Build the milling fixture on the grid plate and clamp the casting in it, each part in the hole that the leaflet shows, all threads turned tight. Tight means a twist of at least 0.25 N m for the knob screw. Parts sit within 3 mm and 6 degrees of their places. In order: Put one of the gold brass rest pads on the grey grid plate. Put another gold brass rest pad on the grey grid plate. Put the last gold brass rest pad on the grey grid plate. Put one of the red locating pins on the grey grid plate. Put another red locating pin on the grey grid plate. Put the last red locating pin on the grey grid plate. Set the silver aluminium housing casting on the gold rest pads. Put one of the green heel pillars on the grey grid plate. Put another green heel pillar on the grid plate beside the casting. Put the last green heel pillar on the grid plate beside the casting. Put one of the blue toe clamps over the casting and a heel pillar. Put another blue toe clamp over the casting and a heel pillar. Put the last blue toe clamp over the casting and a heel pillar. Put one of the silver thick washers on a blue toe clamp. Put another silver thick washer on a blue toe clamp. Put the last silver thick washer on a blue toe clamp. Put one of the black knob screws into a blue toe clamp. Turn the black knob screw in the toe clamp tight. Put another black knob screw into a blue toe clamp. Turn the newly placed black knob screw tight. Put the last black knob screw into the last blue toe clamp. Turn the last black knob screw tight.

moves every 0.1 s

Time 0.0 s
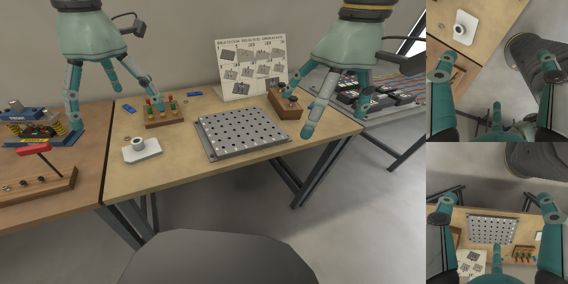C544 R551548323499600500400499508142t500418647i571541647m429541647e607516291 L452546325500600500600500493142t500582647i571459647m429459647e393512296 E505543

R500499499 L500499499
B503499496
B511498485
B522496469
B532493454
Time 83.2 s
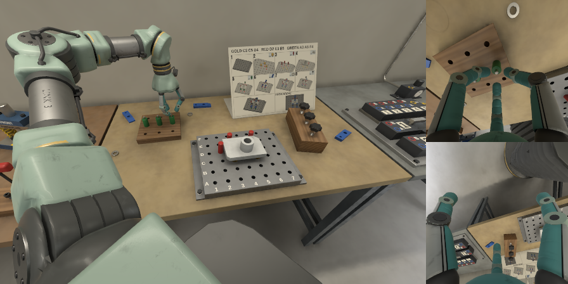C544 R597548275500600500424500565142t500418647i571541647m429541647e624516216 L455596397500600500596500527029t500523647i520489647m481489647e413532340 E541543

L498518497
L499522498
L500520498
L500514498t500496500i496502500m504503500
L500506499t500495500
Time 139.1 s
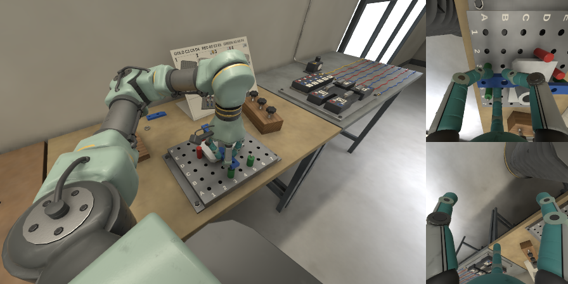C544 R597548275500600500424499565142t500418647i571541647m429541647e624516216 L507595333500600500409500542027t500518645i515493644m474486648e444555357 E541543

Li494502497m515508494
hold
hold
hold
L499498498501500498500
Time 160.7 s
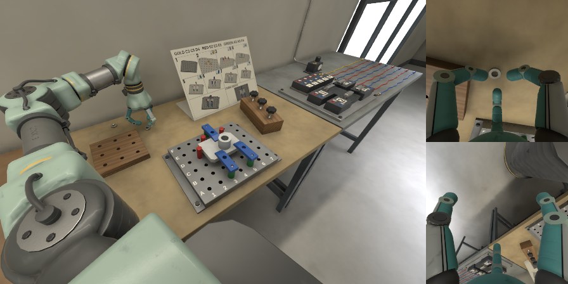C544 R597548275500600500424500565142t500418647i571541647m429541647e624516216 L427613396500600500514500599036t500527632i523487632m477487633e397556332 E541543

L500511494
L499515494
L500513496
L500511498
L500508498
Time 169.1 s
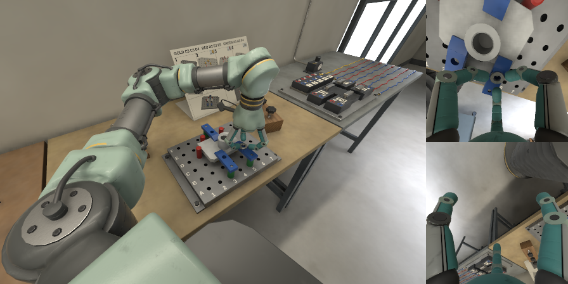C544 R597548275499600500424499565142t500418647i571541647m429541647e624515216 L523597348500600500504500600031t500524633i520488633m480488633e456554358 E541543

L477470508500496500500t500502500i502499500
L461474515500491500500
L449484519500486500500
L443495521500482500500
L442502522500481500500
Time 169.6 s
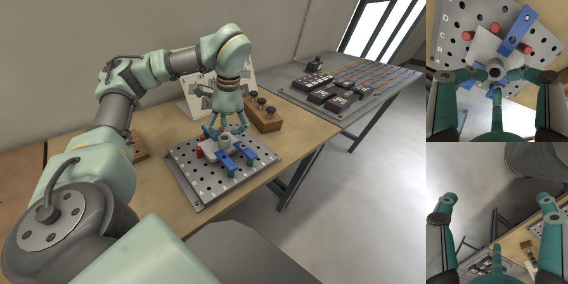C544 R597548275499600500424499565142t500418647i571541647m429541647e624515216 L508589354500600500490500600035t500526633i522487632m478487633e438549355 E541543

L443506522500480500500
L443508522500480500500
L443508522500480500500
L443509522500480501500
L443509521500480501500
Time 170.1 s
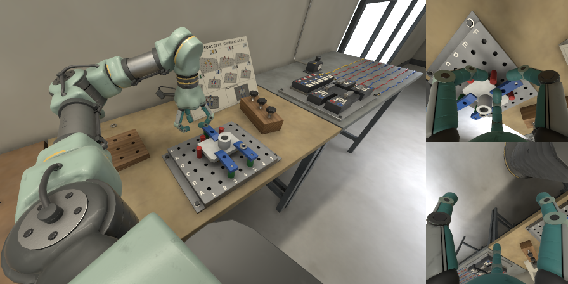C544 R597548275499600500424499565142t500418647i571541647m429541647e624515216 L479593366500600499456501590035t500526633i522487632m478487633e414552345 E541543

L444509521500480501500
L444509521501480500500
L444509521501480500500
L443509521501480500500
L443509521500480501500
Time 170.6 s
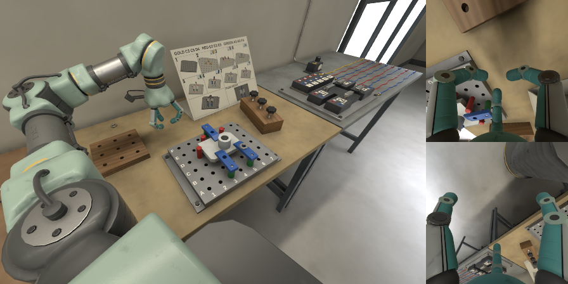C544 R597548275500600500424500565142t500418647i571541647m429541647e624515216 L452598376501600500430501571035t500526633i522487632m478487633e398554333 E541543

L444509522500480501500
L444509522500480501500
L444509522501480500500
L443509521501479500500
L444509521501479500500
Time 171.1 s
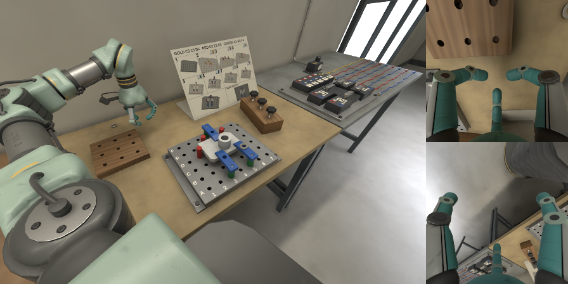C544 R597548275500600500424500565142t500418647i571541647m429541647e624516216 L425603386501600499410501544035t500526633i522487632m478487633e391554325 E541543

L444508521500480501500
L444509521500480501500
L444509521501480501500
L447510520501482501500
L452511518501484501500
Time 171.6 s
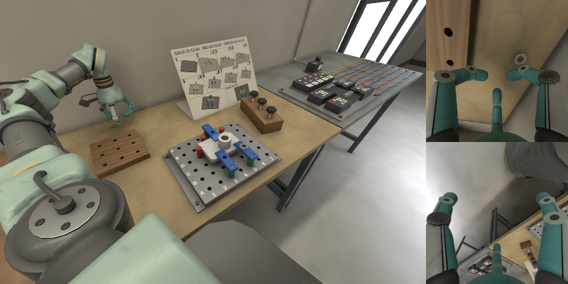C544 R597548275500600500424500565142t500418647i571541647m429541647e624516216 L399608396501600499401501514035t500526633i522487632m478487633e393554326 E541543

L464511513501489501500
L478510508
L490506503500498500500
hold
L499499499
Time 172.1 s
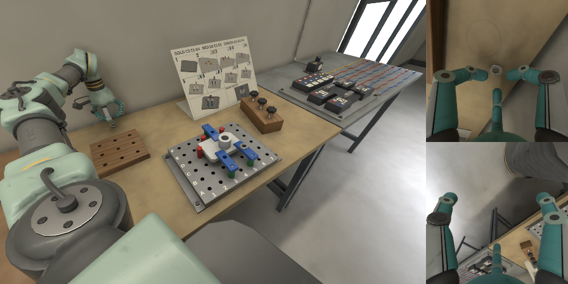C544 R597548275500600500424500565142t500418647i571541647m429541647e624516216 L389613400501600499400501503035t500526633i522487632m478487633e396555331 E541543

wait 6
L501498498
hold
hold
hold
L500505496
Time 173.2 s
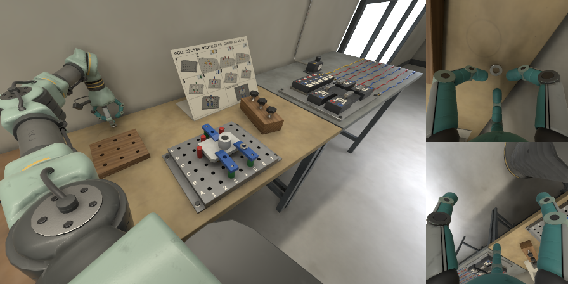C544 R597548275500600500424500565142t500418647i571541647m429541647e624516216 L389613400500600499400501503035t500526633i522487632m478487633e396555331 E541543

L500511493
L500514493
L500513496
L500511498
L500508499
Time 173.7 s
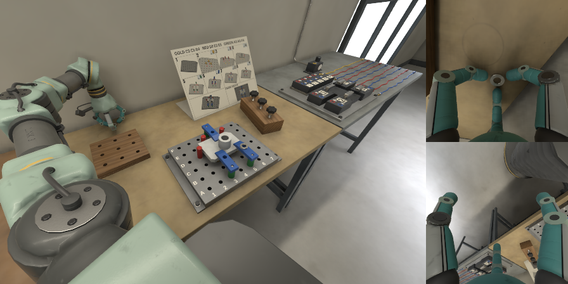C544 R597548275500600500424500565142t500418647i571541647m429541647e624516216 L389619399500600499400501503035t500526633i522487632m478487632e395556329 E541543

L501504499
hold
hold
Lt500495501i497501501m503501501
Li496502501m504502501
Lt500495500
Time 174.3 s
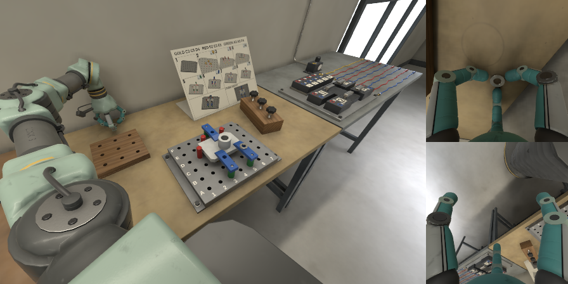C544 R597548275499600500424499565142t500418647i571541647m429541647e624516216 L388619399500600500400500503031t500523632i521488632m479488632e395556329 E541543

Lt500497500i496502500m504502500
Lt500497500i496502500m504502500
Li496502500m504502500
Lt500497501i496502501m504502501
Lt500501500i499500500m501500500
Lt500497498i494504496m506504496
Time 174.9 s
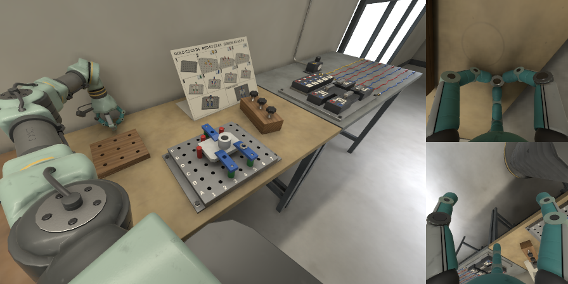C544 R597548275499600500424499565142t500418647i571541647m429541647e624516216 L389619399500600500400500503022t500519633i516491633m483491633e395556330 E541543

Lt500492494i487507491m513507491
Lt500488493i484509488m516509488
hold
hold
L500495498
L502488497
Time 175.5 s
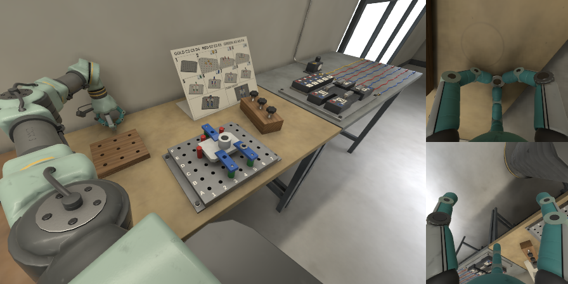C544 R597548275500600500424500565142t500418647i571541647m429541647e624515216 L389619399500600499400500503020t500519631i515491631m484491631e395556329 E541543

L510478493501501500500
L521470488501502500500
L534470480500505500500e487497486
L546474474500507500500e487499486
L553481470500509500500e489501489
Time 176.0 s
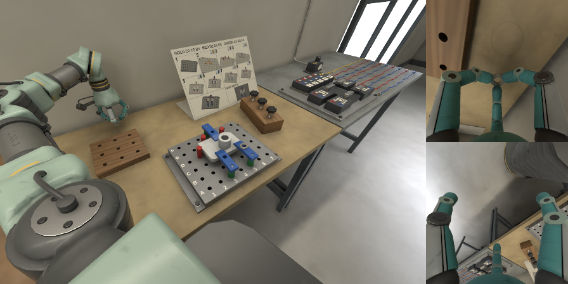C544 R597548275500600500424499565142t500418647i571541647m429541647e624515216 L400608393500600500400500509020t500519632i515492631m484491631e390554323 E541543

L555485469500510500500
L555489469499511499500
L555490469499511499500
L556490469499511499500
L556489469500510500500
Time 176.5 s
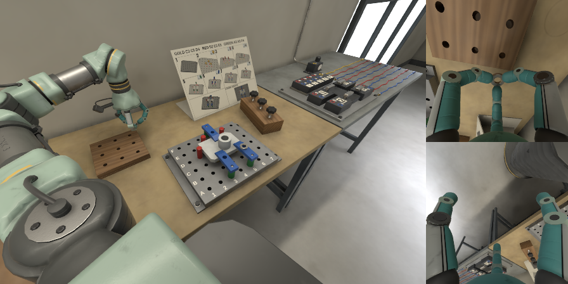C544 R597548275500600500424500565142t500418647i571541647m429541647e624516216 L426604380500600500403500525020t500519632i515492631m484491631e388554321 E541543

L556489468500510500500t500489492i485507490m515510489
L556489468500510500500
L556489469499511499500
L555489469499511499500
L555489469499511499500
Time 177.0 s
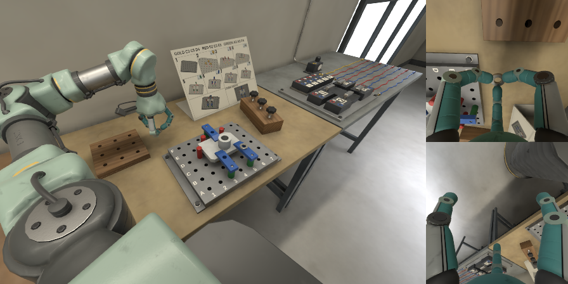C544 R597548275500600500424500565142t500418647i571541647m429541647e624516216 L452599366500600500409500541020t500519632i514492631m484491632e394554328 E541543

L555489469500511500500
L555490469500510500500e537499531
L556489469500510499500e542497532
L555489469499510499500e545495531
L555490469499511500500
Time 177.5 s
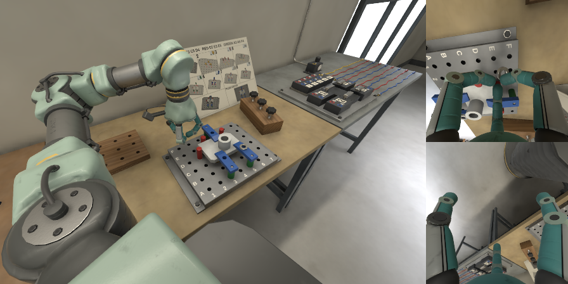C544 R597549275500600500424500565142t500418647i571541647m429541647e624516216 L478595352500600500417500556001t500511627i506496626m493498625e411554343 E541543

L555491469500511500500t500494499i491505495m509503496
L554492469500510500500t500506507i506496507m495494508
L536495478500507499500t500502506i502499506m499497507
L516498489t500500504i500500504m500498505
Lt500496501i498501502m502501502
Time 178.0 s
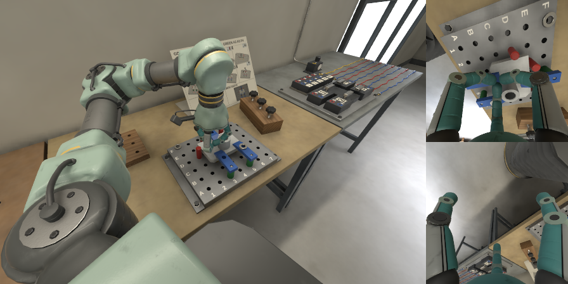C544 R597548275499600500424499565142t500418647i571541647m429541647e623516216 L497593341500600500425500566005t500512632i508495632m491495632e431552353 E541543

Lt500495501i496502501m504502501
L497499500500497500500t500506500i507496500m493496500
L493499504500489500500t500515501i515491500m486492500
L484499509500481500500t500516500m485491499
L469500518500474500500m490494500
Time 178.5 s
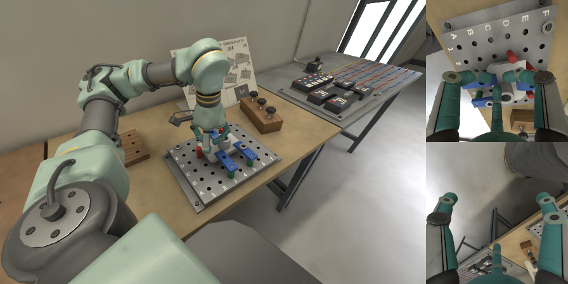C544 R597548275499600500424499565142t500418647i571541647m429541647e624516216 L495593343500600500418500557026t500522633i518490633m482490633e428553352 E541543

L456502524500470500500i505497500
L447506529500468500500
L447512530501468500500
L452520528501468500500
L462526522500471501500
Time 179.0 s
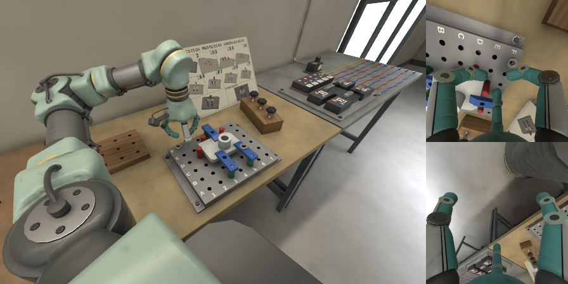C544 R597548275500600500424500565142t500418647i571541647m429541647e624516216 L473598356501600500401501511036t500526633i523487633m478487633e407555340 E541543

L476525513500478501500
L489519505501487501500
L497510500501494500500
L500503499
hold
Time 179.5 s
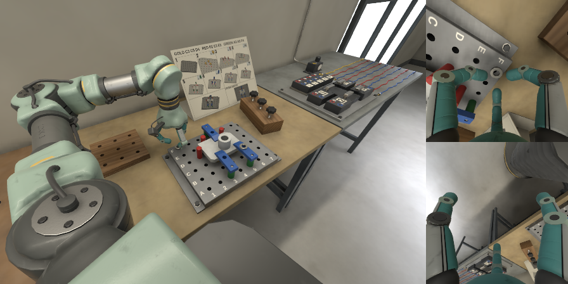C544 R597548275499600500424500565142t500418647i571541647m429541647e624516216 L466606360500600500401500489036t500526633i523487633m478487633e401556335 E541543

hold
hold
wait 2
L500505498
L501512498
L500515498
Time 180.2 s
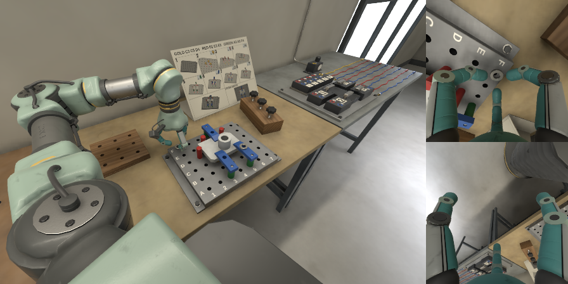C544 R597548275500600500424500565142t500418647i571541647m429541647e624516216 L467609360500600500401500489036t500526633i523487633m478487633e401556335 E541543

L500513499
L500510499
L500508499
L500505498
hold
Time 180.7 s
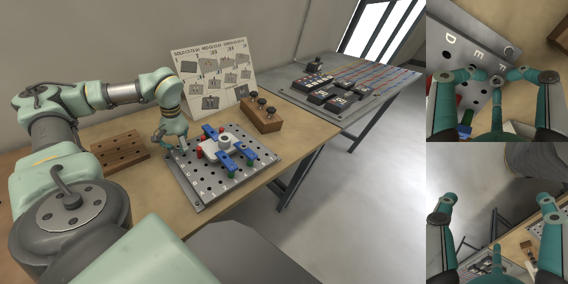C544 R597548275500600500424499565142t500418647i571541647m429541647e624516216 L467613360500600501401500489036t500526632i522487632m478487632e401557335 E541543

Lt500495500i497502500m503502500
L500502499i496502501m504502501
hold
Lt500497501i496502501m504502501
Lm504502501
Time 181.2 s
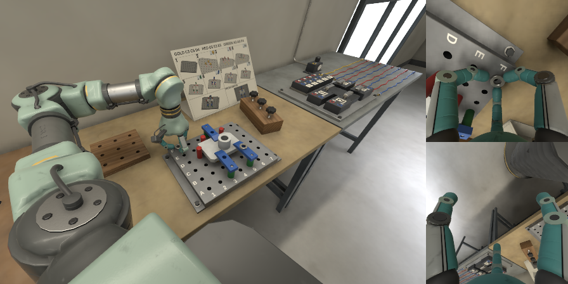C544 R597548275499600500424499565142t500418647i571541647m429541647e624516216 L467613360500600500401500489026t500520632i520489632m482490632e401557336 E541543

Lt500497500i496502500m504502500
Lt500502500i496502500m500500501
Li495502500m499500500
Lt500501500i500499500m500501500
Lt500495498i495502497m506504497
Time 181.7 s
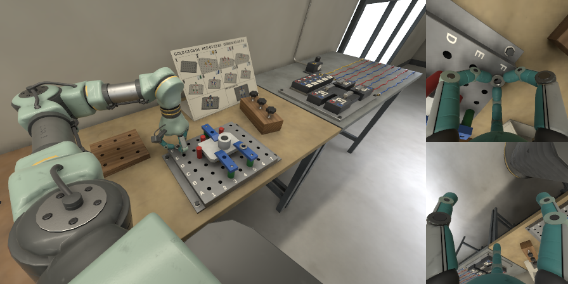C544 R597548275499600500424499565142t500418647i571541647m429541647e624516216 L467613360500600500401500489022t500520631i517491631m484491632e401557335 E541543

Lt500490495i489506493m513507492
Lt500487493i484509489m517510488
Lm516510489
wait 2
L500495499
L500487498500501500500
L503473497500505500500
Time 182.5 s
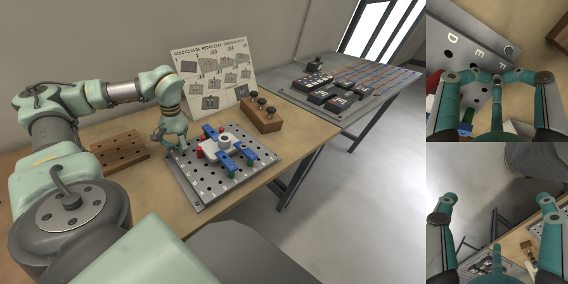C544 R597548275500600500424500565142t500418647i571541647m429541647e624516216 L467610360500600500401500490020t500519632i516491631m485491632e401557335 E541543

L508460493500512500500
L521454487500521500500
L533456479500528500500
Re500500500 L545467473500531500500e543492529
L551478469500532500500
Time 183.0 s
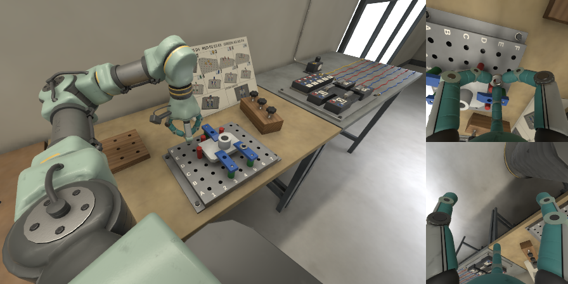C544 R597548275500600500424500565142t500418647i571541647m429541647e624516216 L480593352500600500404500528020t500519632i516491631m485491632e411554343 E541543

L555489467500533501500
L555496466500533500500
L552504467500532500500
L546510471499529500500
L532515480500520500500
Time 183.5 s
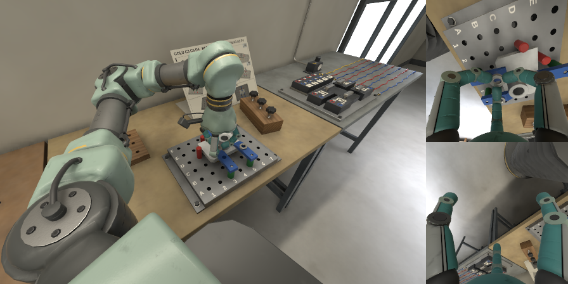C544 R597548275500600500424500565142t500418647i571541647m429541647e624515216 L504594338499600500429499571020t500519632i516491631m485491632e437553355 E541543

L516516489
L504510496500502499500
hold
Li486509489m516510487
L500499499
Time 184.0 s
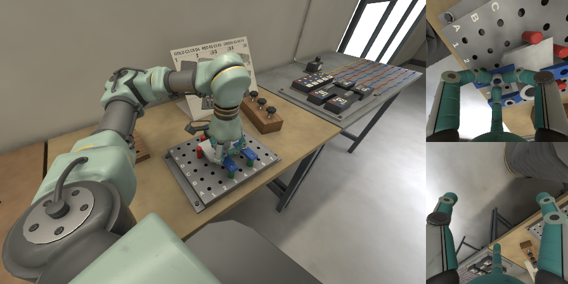C544 R597548275500600500424500565142t500418647i571541647m429541647e624515216 L506598337500600500433500574020t500519632i516491631m485491632e442556356 E541543

hold
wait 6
L499499499
hold
hold
L500499499
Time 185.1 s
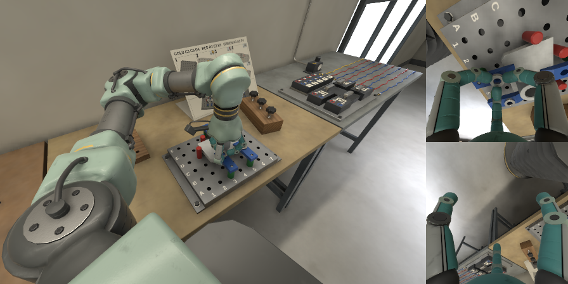C544 R597548275499600500424499565142t500418647i571541647m429541647e624515216 L506598337500600500432500574020t500519632i516491631m485491632e441556356 E541543

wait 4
Li486510490m515511487
hold
hold
L500499499
L502500500
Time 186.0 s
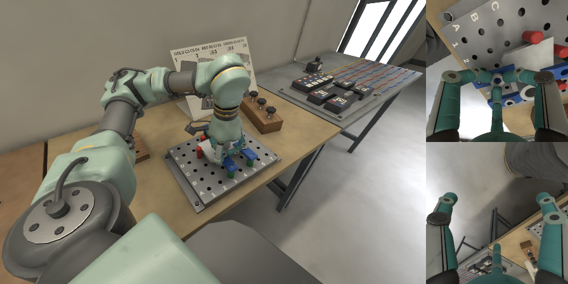C544 R597548275499600500424499565142t500418647i571541647m429541647e624515216 L506598337500600500432500574020t500519632i516493632m485492632e441556356 E541543

L502501500
L501503500
L500504499t500491494i488506492m512507491
Lt500497498i496502497m504502497
Lt500501500i501500500m499500500
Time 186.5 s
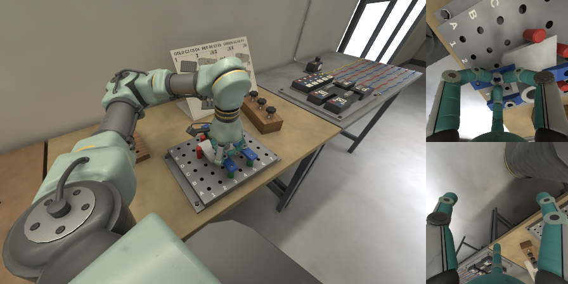C544 R597548275499600500424499565142t500418647i571541647m429541647e624515216 L507600337500600500432500574020t500519632i517493632m484493632e442557356 E541543

Lt500502500i502499500m498499500
Lt500504500i503498500m497498500
Lt500504500i504497500m496497500
Li502497500m497497500
Lm498497501
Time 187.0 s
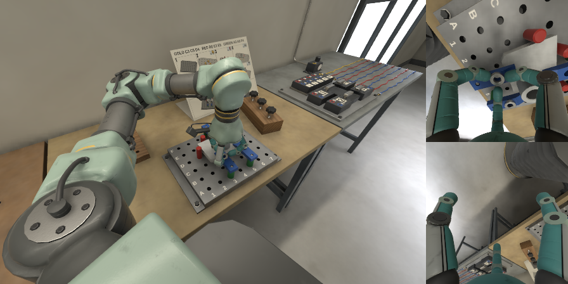C544 R597548275499600500424499565142t500418647i571541647m429541647e624515216 L507600337500600500432500574029t500523632i520490632m481491631e442557356 E541543

L500498499i500498500
L500493499t500500501
L500486499
L500475499
L500469499
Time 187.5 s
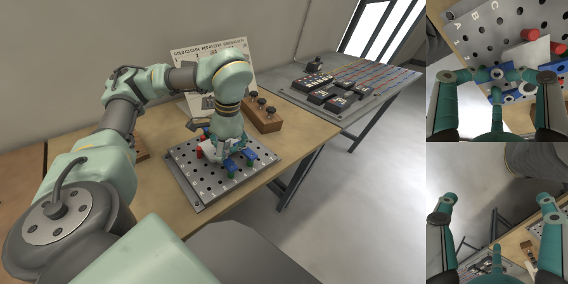C544 R597548275499600500424500565142t500418647i571541647m429541647e624515216 L507594337500600500432500574030t500524633i520489632m480489632e442554356 E541543

L499480499
L499497499
L499505499
hold
L500500499
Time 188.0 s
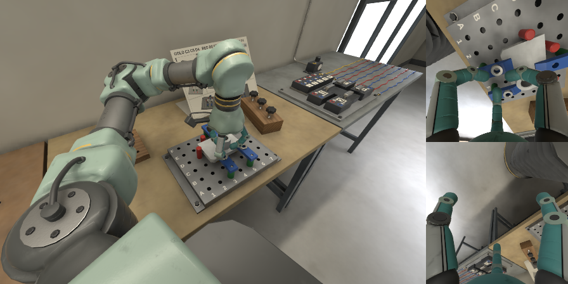C544 R597548275499600500424500565142t500418647i571541647m429541647e624515216 L507592337500600500432500574030t500524633i520489632m480489632e443552356 E541543

hold
L500499498
B500500501
B501498507
B503495519
B506492533
B509489546
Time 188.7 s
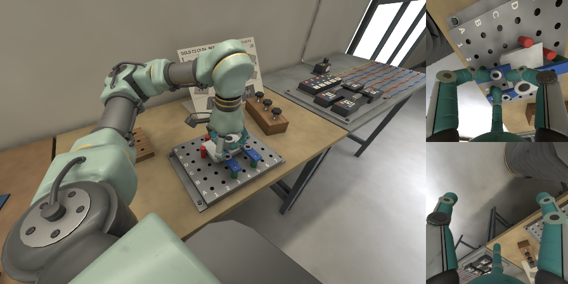C544 R597548275500600500424499565142t500418647i571541647m429541647e624515216 L507592337500600500432500574030t500524633i520489632m480489632e443552356 E541543

B511486557
B512483566
B513482572
B514481576
B514482577
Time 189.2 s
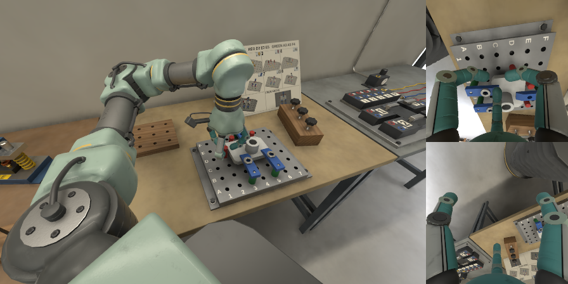C544 R597548275499600500424499565142t500418647i571541647m429541647e624515216 L507592337500600500432500574030t500524633i520489632m480489632e443552356 E541543

B514482574
B513483569
B511485562
B509487553
B507490541
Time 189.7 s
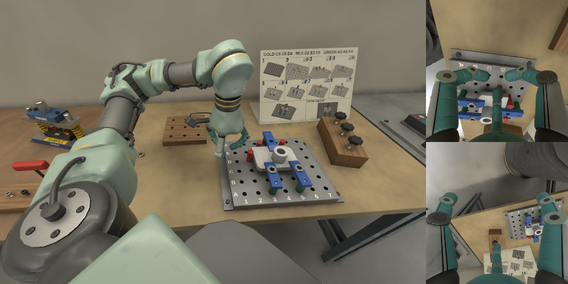C544 R597548275499600500424499565142t500418647i571541647m429541647e623515216 L507592337500600500432500574030t500524633i520489632m480489632e442552356 E541543

B505493528
B503497514
B502498508
B504497515
B508494529
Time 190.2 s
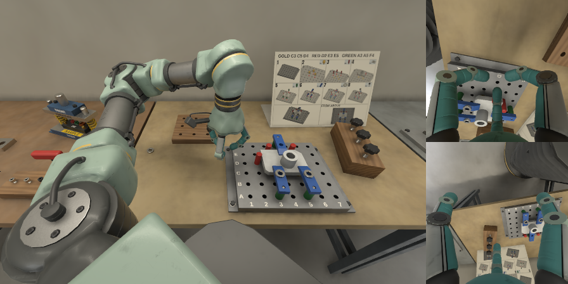C544 R597548275500600500424500565142t500418647i571541647m429541647e624515217 L507592337500600500432500574030t500524633i520489632m480489632e442552356 E541543

B512491544
B515489556
B517488565
B519487571
B521486575
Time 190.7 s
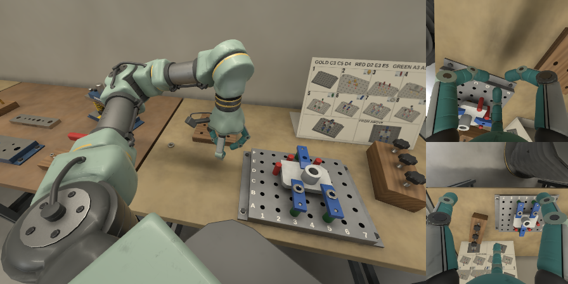C544 R597548275499600500424499565142t500418647i571541647m429541647e624515216 L507592337500600500432500574030t500524633i520489632m480489632e443552356 E541543

B521486576
B520487573
B518488567
B516489559
B513491548
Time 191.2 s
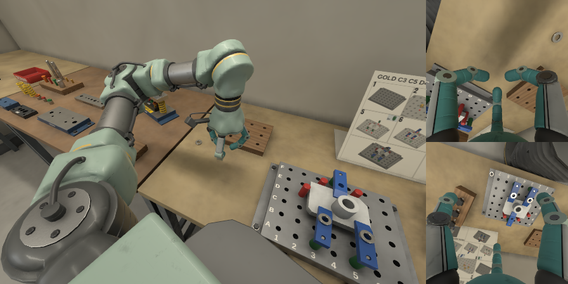C544 R597548275499600500424500565142t500418647i571541647m429541647e623515216 L507592337500600500432500574030t500524633i520489632m480489632e442552356 E541543

B509493536
B505496522
hold
hold
hold
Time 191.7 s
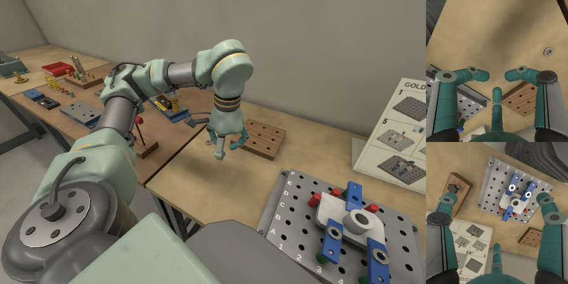C544 R597548275499600500424500565142t500418647i571541647m429541647e623515215 L507592337500600500432500574030t500524633i520489632m480489632e442552356 E541543

hold
hold
E495500
E476500
E446500
